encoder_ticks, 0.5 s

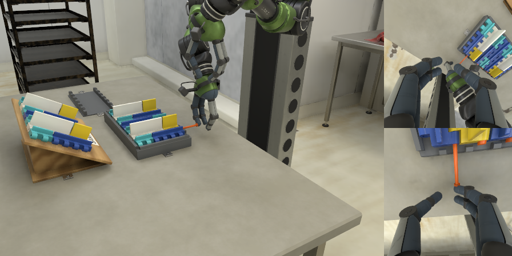R joints -45 12 69 29 -51 133, 413 165 47, -1 0 -100, -18 -98 0, 22, tips 0 -20 145, 12 19 146, -12 19 146. L joints 13 3 112 41 -103 114, 483 240 232, 0 0 -100, 38 -93 0, 22, tips 0 20 145, 12 -19 147, -12 -19 147. Torso joints 826. Base. Camera 1067 879 482, -58 -69 -42, -77 64 1
1542,2190,2830,2375,1469,3556,22,0,-20,145,12,19,146,-12,19,146,2191,2084,3320,2511,876,3340,22,0,20,145,12,-19,147,-12,-19,147,826,0,0,2048

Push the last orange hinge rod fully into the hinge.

1599,2256,2744,2413,1461,3475,22,0,-20,145,12,19,147,-12,19,146,2191,2084,3320,2511,876,3340,22,0,20,145,12,-19,147,-12,-19,147,826,0,0,2048
